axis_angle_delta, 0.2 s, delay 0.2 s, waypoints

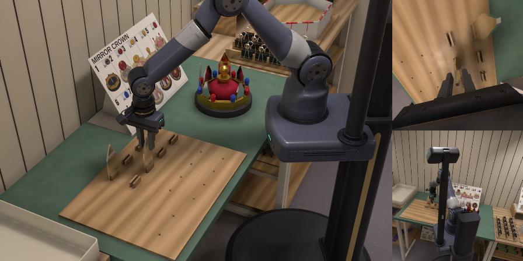R 560 114 108, -1 -1 -100, 88 -48 0, 24. Base. Camera 455 1448 1119, -3 -81 -59, -100 4 -1

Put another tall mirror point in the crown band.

position: 0.0 0.0 0.1; rotation: 0.41 -0.42 -0.81 0.9; gripper: 0.0
base: 0.1 0.0 0.0
